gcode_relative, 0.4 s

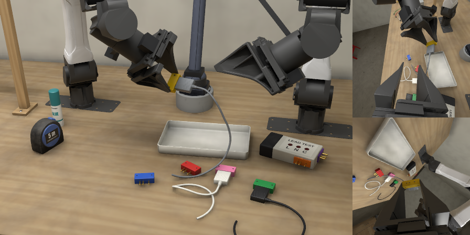R 236 3 170, -30 72 -63, -78 19 59, 39. L 303 130 240, 10 -80 -59, -93 13 -35, 36. Camera 1087 266 554, -85 -25 -47, -27 96 -2

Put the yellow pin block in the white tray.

T1 G91 G1 X-24.3 Y-0.4 Z-18.0 A-3.3 B-13.5 C5.9 S34.4
T2 G91 G1 X0.0 Y0.0 Z0.0 A0.0 B0.1 C0.1 S36.0
